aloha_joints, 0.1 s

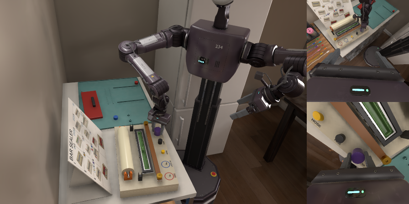R joints 79 38 -102 105 -74 -14 155, 414 -139 960, 0 0 -100, 1 -100 0, 39. L joints 139 66 -127 103 -62 54 49, 469 219 1287, -2 -67 -74, -100 3 0, 110. Torso joints 877. Base. Camera 1319 244 1830, -75 -35 -57, -46 89 6
[2.418, 1.147, -2.208, 1.791, -1.089, 0.937, 0.851, 1.00, 1.377, 0.670, -1.783, 1.835, -1.287, -0.237, 2.711, 0.35, 0.877, 0.000, 0.000, 0.000]

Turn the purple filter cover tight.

[2.418, 1.148, -2.208, 1.792, -1.090, 0.937, 0.851, 1.00, 1.356, 0.673, -1.756, 1.834, -1.306, -0.247, 2.883, 0.30, 0.877, 0.000, 0.000, 0.000]
